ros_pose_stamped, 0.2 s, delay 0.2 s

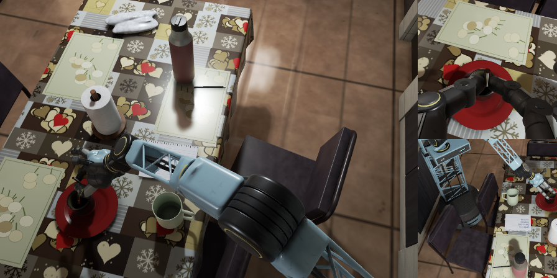R 927 487 236, 35 64 -68, 88 -48 0, 2, tips 0 -15 175, 30 96 176, 0 10 178, -30 108 170. Camera 365 343 1281, 41 -24 -88, -51 -86 0
pose: {position: {x: 0.9266, y: 0.4868, z: 0.2359}, orientation: {x: -0.789, y: -0.468, z: -0.342, w: 0.205}}
gripper: {position: 0.0017}
thumb: {thumb_x: 0.0000, thumb_y: -0.0148, thumb_z: 0.1753}
index: {index_x: 0.0303, index_y: 0.0958, index_z: 0.1758}
middle: {middle_x: 0.0000, middle_y: 0.0103, middle_z: 0.1778}
ring: {ring_x: -0.0303, ring_y: 0.1081, ring_z: 0.1702}

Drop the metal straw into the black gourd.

pose: {position: {x: 0.9275, y: 0.4864, z: 0.1745}, orientation: {x: -0.788, y: -0.467, z: -0.344, w: 0.206}}
gripper: {position: 0.0000}
thumb: {thumb_x: 0.0000, thumb_y: -0.0072, thumb_z: 0.1720}
index: {index_x: 0.0303, index_y: 0.0956, index_z: 0.1759}
middle: {middle_x: 0.0000, middle_y: -0.0023, middle_z: 0.1723}
ring: {ring_x: -0.0303, ring_y: 0.1087, ring_z: 0.1700}
